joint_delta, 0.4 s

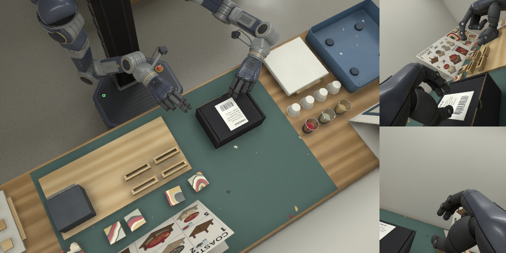R joints -41 7 2 122 -38 -46 45, 487 16 167, 74 36 -57, 64 -10 76, 35, tips 15 22 124, 24 72 125, 7 72 125, -10 40 66, -21 39 59. L joints 65 48 -53 93 100 -72 -52, 516 209 130, 32 -49 -81, -43 69 -59, 23, tips 15 -27 124, 25 -64 126, 6 -65 126, -10 -40 65, -21 -38 58. Torso joints 468. Base. Camera 888 -237 1211, -29 21 -93, 51 86 3

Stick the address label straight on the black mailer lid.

R500500500500500500500500t500500500i500500500m500500500r500500500l501500500 L568517567487513492522507t500502500i499495499m500496500r500500501l500500501
